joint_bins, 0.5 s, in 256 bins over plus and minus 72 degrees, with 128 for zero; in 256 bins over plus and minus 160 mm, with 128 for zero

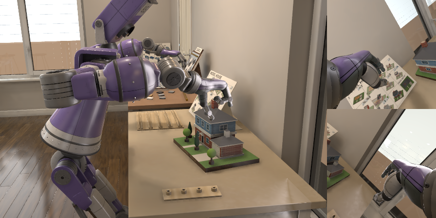R joints 106 111 -78 118 114 -35 -22, 419 -409 316, 40 15 -90, 85 31 43, 39, tips 15 10 125, 15 84 125, 6 43 74, -10 40 66. L joints 131 110 -95 117 106 -44 -18, 421 413 317, 40 -14 -91, -85 31 -42, 23, tips 15 -28 124, 23 -66 125, 6 -66 125, -10 -40 66. Torso joints 464. Base. Camera 150 -1354 592, 10 96 -27, 99 -11 -2

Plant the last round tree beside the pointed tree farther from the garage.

128 128 128 128 128 128 128 190 129 115 127 129 140 127 128 128 128 128 128 128 128 128 128 128 128 128 128 228 128 150 128 128 106 128 128 106 128 128 128 128 128 128 128 128
